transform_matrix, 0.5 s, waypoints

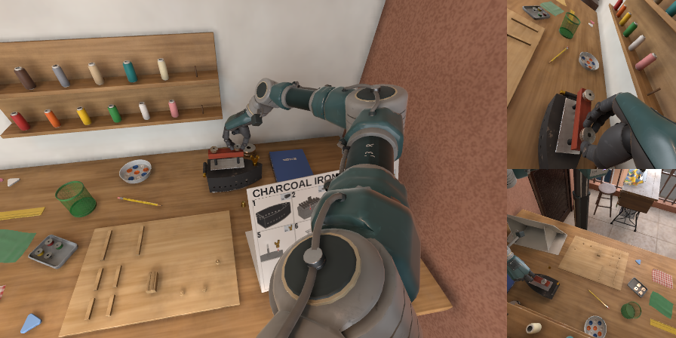R 465 -603 177, -1 0 -100, 96 29 -1, 18, tips 14 31 124, 24 64 125, 7 64 125, -10 41 57, -21 41 52. Base. Head -60 45. Camera 94 -78 704, 36 -61 -71, -86 -51 0
matrix: -0.295 0.955 -0.010 0.465 0.956 0.295 0.001 -0.603 0.004 -0.009 -1.000 0.177; gripper: 0.018; thumb: 0.014 0.031 0.124; index: 0.024 0.064 0.125; middle: 0.007 0.064 0.125; ring: -0.010 0.041 0.057; little: -0.021 0.041 0.052
base: 0.000 0.000 0.000
head: -1.039 0.779

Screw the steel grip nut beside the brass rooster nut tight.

matrix: 0.286 0.958 -0.016 0.464 0.958 -0.286 -0.003 -0.602 -0.007 -0.014 -1.000 0.177; gripper: 0.003; thumb: 0.017 0.045 0.120; index: 0.023 0.058 0.124; middle: 0.006 0.057 0.123; ring: -0.011 0.042 0.056; little: -0.021 0.042 0.051
